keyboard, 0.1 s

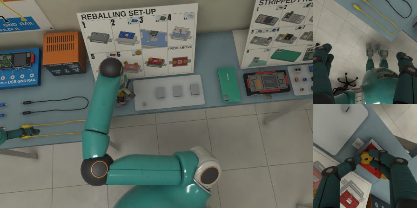R -141 935 319, -1 100 0, -61 -1 -79, 14, tips 0 -15 145, 12 15 146, -12 16 146. L -414 712 80, 0 100 0, 81 0 58, 126, tips 0 75 145, 12 -74 147, -12 -74 147. Base. Camera 987, 0 96 28, 100 0 0

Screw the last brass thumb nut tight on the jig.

R> f1 e12 x14
